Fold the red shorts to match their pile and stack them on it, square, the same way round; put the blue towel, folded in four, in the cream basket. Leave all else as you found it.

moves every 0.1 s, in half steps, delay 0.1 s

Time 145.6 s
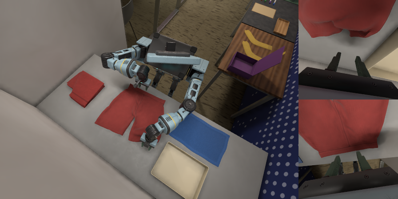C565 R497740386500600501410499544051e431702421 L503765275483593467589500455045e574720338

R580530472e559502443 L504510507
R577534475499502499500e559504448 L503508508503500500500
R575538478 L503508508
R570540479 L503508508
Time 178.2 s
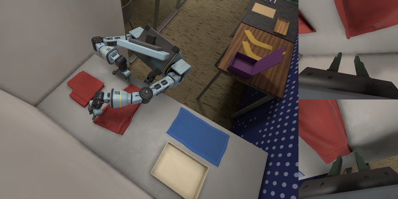C565 R459759418515598484437522574039e398716481 L401750329456585470554498416039e501714356

R493486499504528501500 L572468523508512486500
R492490500503528503500 L581474526508510486500
R493492499503528503500 L585478527508510486500
R496496499503524503500 L580486524507510487500e553490460
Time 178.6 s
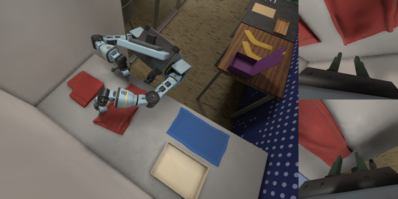C565 R457756418510598483454520586039e398712481 L416743334462590479546499411039e512711347

R497498500503518503500e501494496 L565494519507508490500e545492471
R499498499501512501500 L547498512506504491500
R499500499500508500500 L528502508503502494500
R499500499500504500500 L513498504
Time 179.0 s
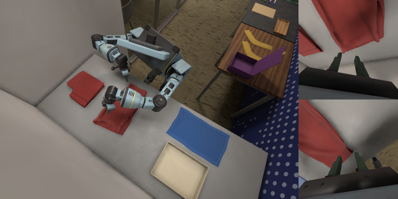C565 R457756417506598484466517593039e399710480 L431741339468594485541500409039e522709340

hold
hold
hold
B498498502
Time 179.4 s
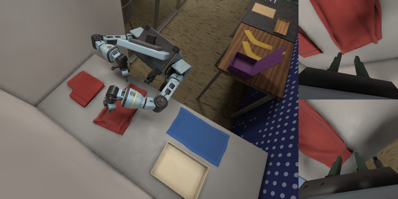C565 R457756417506598484468517593039e399710480 L432740339469594486541500409039e523709339

B494493509
L500500503 B489485519
B483477529
B479471535
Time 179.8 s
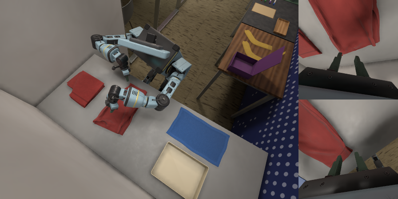C565 R458756419506599484464517592039e398710480 L437741340469594485544500410039e526709343

B477468539
B477467540
B478469537
R500500500 B481474532
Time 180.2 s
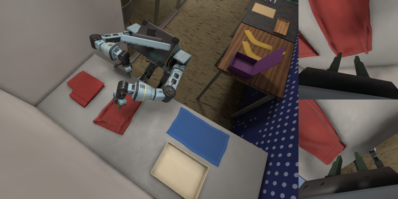C565 R462756427508598485454517587039e396710480 L450740347471594481554500416039e538709358

B485480524
B491488515
hold
hold
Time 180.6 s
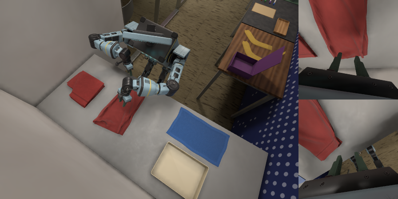C565 R464756433509598485449518584039e394710481 L457740351472594479559500419039e545709370

R501502496500500500516 L503502497501498499516 B500500500
R501500499500502500500 L506500500501496499500
R499500501501504499500 L510498504503492500500
R500502497500506497500 L516500501504488499500
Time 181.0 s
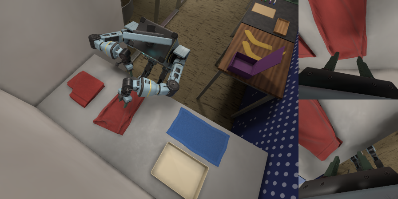C565 R464756432509598485450517585055e394710480 L457740351474594480561500421055e545709370

R500504494500508497500 L521502498506484497500
R500504494500510497500 L524502501507480496500
R500502494501512496500 L531500505508476497500
R501504493501512496500 L537502505510472496500
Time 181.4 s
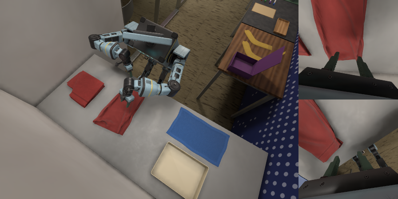C565 R464756431511598485456518588055e394711481 L462741351478596481571502429055e547709369

R503504491501514496500 L540504505511470494500
R501504490501516496500 L541504507513468493500
R500506492503516494500 L541504509513468493500
R500506492503516494500 L538504512511468494500
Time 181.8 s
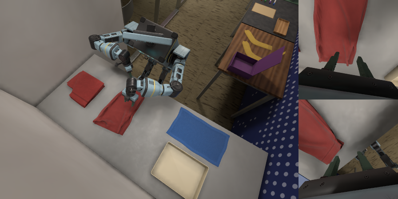C565 R464757429512598485466519592055e394712480 L471741353486598485585504448055e551709368

R500506492501516496500 L537504514511466494500e517494497
R501504490501516496500 L534504517513468493500
R503504491500516494500 L533504518513468493500
R501506490501516493500 L531508519513468493500e516494498
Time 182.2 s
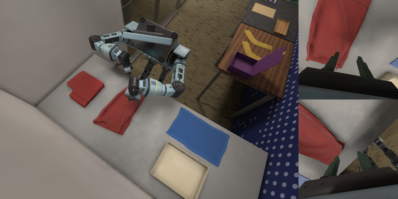C565 R464758427514598485478518596055e394713480 L478742356493599491595504470055e555709368

R500506492503516494500 L527506524511466494500e517486500
R500504492501516496500 L524504527513466496500e520488500
R501504490501516496500 L520506528513468498500
R501504490501516496500 L517508528510468501500
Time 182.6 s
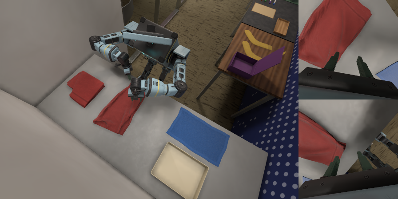C565 R464759425516597484490518598055e394714480 L484743361498600499600502495055e559707367

R501506490500516494500 L515510531509466506500
R500506492500516494500 L515510531507466507500
R500504492503516494500 L516512532507466507500
R500504492503514494500 L515514534507466510500
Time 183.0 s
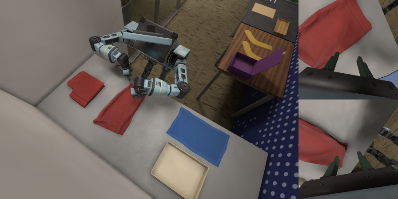C565 R464761423518597482503517598055e394716479 L487745368494600504598505520055e564709366

R501504490501514496500e501498499 L515518534507466510500e538508498
R501504490501516496500e500496500 L516520535509466508500
R503504491500516494500 L517522537507466507500
R500506492500516494500 L517524537507468507500
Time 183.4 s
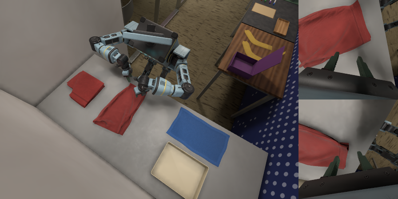C565 R465761421520596482515516598055e394715479 L491749376486599506589509545055e572711366

R500506492501516496500 L517524537509468508500
R500506492503516494500 L517526539509466508500e534524500
R501504490503516494500 L517528539509466508500
R501504490501516496500 L517528539507466510500
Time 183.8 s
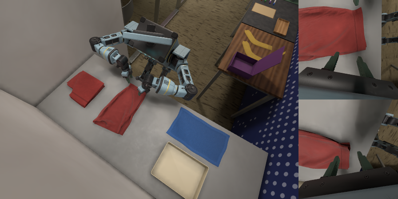C565 R465763419522596480527514595055e394717479 L494755384479597507574511566055e579715366

R501504490501514496500 L517526537506468508500
R501504493501514496500 L517526537507470507500
R500504494501512496500 L515524534506474506500
R500504494501510496500 L513520527506478506500
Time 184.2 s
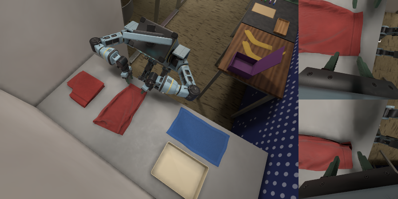C565 R465763418523595479538512592055e394718478 L498760392471596506556512582055e585719366

R500502494500508497500 L510516521504482504500
R500502494499506499500 L509514517503486503500
R500502497500504500500 L506510514501490501500
R500502500501504499500 L503506508501494501500
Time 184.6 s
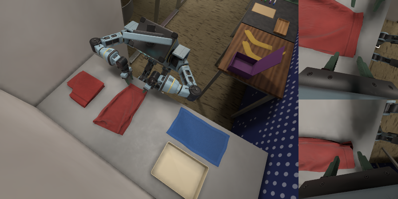C565 R465764416523595477543511590055e394718478 L500764397468595504545511588055e588721367

R500500500
hold
hold
R500504500500500500495 L500504500500500500495
R501510499 L500510503
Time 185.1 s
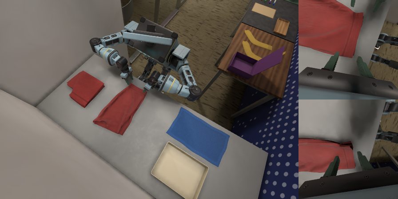C565 R465764416523595478544510589055e394719478 L500764397467594504544511589055e589721367

R503518500 L499520504
R504526501 L496528507
R504530501 L496532507
R504532501 L496530507
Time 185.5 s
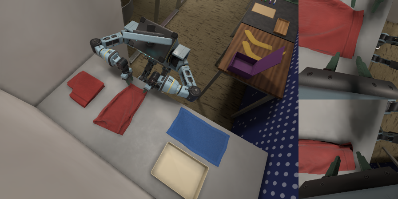C565 R465768416523595478544510589050e394721478 L500768398468594504544511589050e588723367

R504530501e500510500 L496530507501500499500e494508497
R504530501 L496530507
R503530500 L496530507
R503530500 L496530507
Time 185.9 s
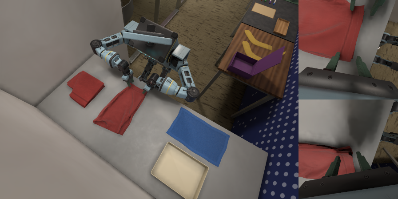C565 R466774417523595478544510589050e394724478 L499775400468595505544510589050e587726366

R503522500 L499522504
R503514500 L500514503
R500506500497498500500
R500502500 L499502501
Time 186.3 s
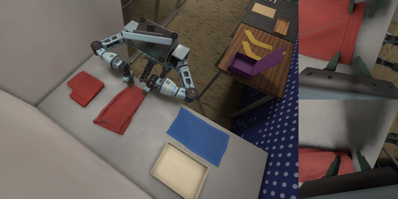C565 R467779417523595478544510589050e394726477 L499780401468595505544510589050e586729366

R500500500500500500500
hold
hold
hold
